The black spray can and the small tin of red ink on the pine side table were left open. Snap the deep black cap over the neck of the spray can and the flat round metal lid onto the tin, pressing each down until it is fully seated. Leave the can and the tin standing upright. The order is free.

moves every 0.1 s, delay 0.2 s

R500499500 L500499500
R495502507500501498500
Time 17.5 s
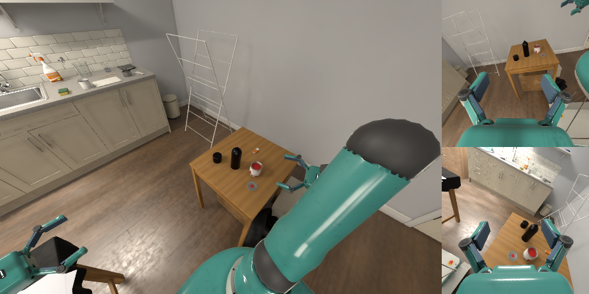C545 R551605331414518548538460583096e560536290 L401605281559517579574528438096e406548197

R488506518499502496500
R480510529498503494500
R474514537498505493500
R471515542497505493500
R471515543496506494500
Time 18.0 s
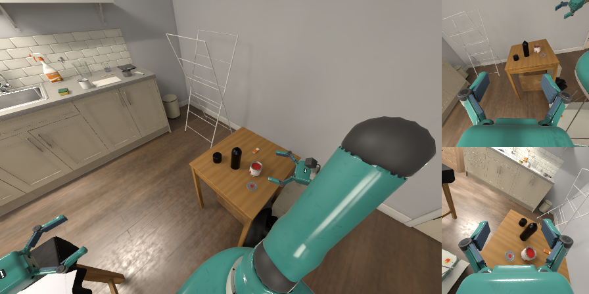C545 R545608340417525550538459583096e557536290 L401605281559517579574528438096e406548197

R471515542496506495500
R471516542495507496500
R471516543494507496500
R471516542494508496500
R472515542493509496500
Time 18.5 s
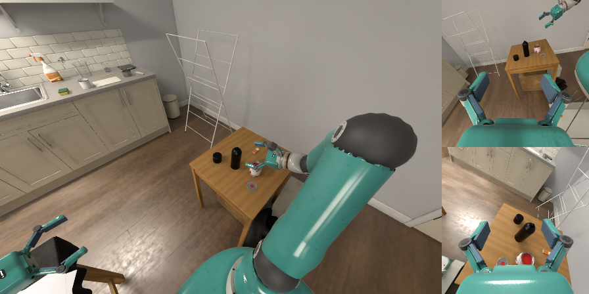C545 R527618366426537556543462582096e556537295 L401605281559517579574528438096e406548197

R472515542492510496500
R471515543492510496500
R471516543492511496500
R472516543491513496500
R472516543491514497500
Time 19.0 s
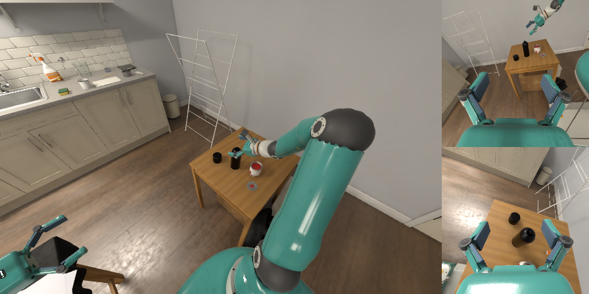C545 R511627389439550562555470578096e552542308 L401605281559517579574528438096e406548197

R472517542491514497500
R474520540490515497500
R477524534489515498500
R481528528488515498500
R486531522488515498500
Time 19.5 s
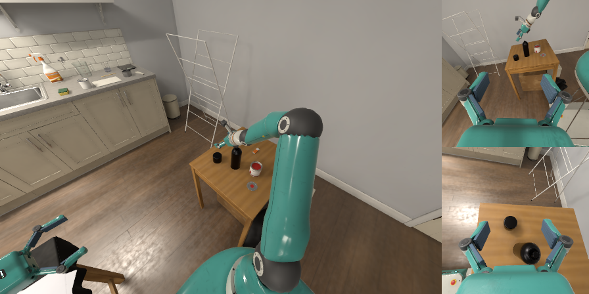C545 R497638411458565564573481566096e541552324 L401605281559517579574527438096e407548197

R491533517488514498500
R495533512488514498500
R498533507487514498500
R499533503487514499500
R501534501487513499500
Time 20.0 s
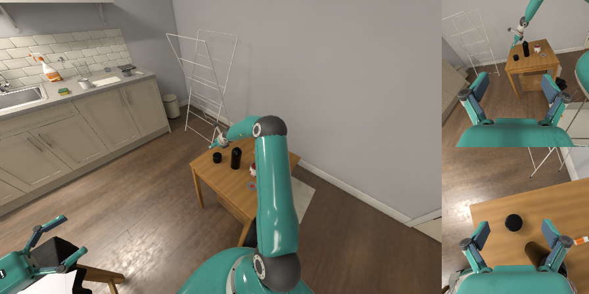C545 R492655418475579556586491550096e532563334 L401605281559517579574527438096e406548197

R501533500488513498500
R501531499489512499500
R501523499491510499500
R501514499494507499500
R500507499497504500500
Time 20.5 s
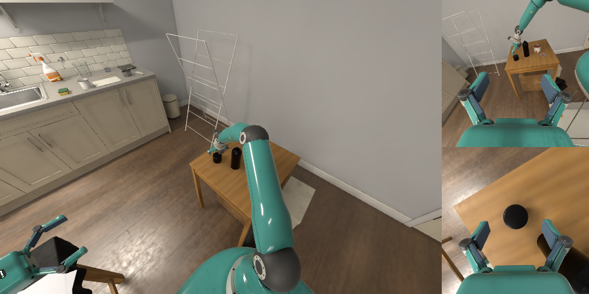C545 R492673419488590541595499530096e525577341 L401605281559517579574527438096e407548197

hold
R501500500
R501499500500500500500
hold
hold
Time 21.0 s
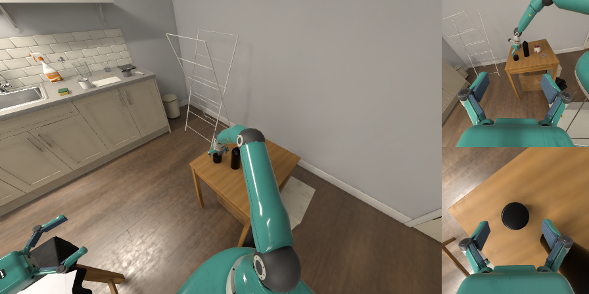C545 R492676419490592538597500525096e523581343 L401605281559517579574527438096e406548197

hold
hold
hold
R501497499
hold
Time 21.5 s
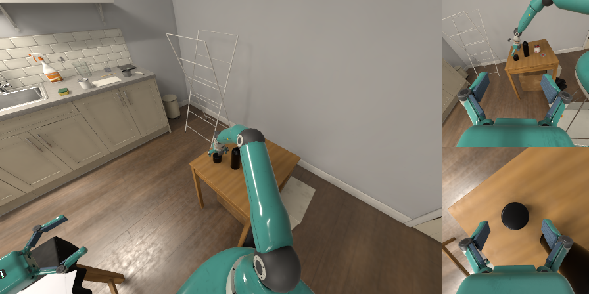C545 R492676419490592538597500525096e523582343 L401605281559517579574527438096e406548197

R500498500
R500499500
R500499500500500500484
R499506503
R498516508
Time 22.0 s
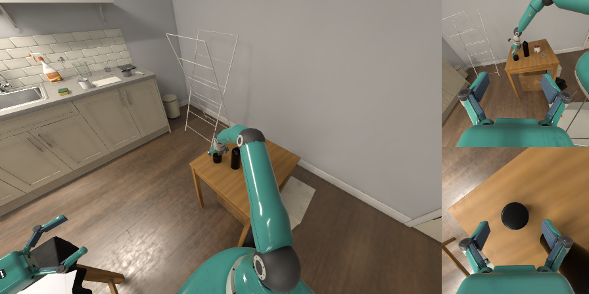C545 R492676419490592538597500525096e523581343 L401605281559517579574527438096e406548197

R498522509
R498522508
R499517505
R500511502
R501505500
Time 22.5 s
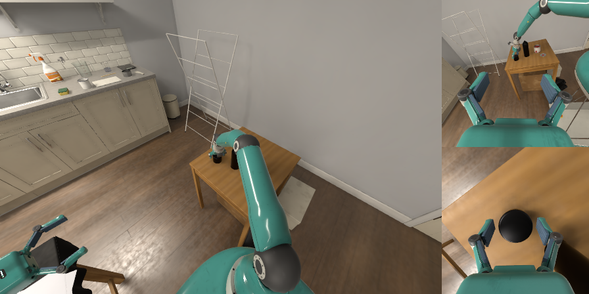C545 R491686422491592537597500525080e521590346 L401605281559517579574527438096e407548197

hold
hold
R500498500500500500480
hold
hold
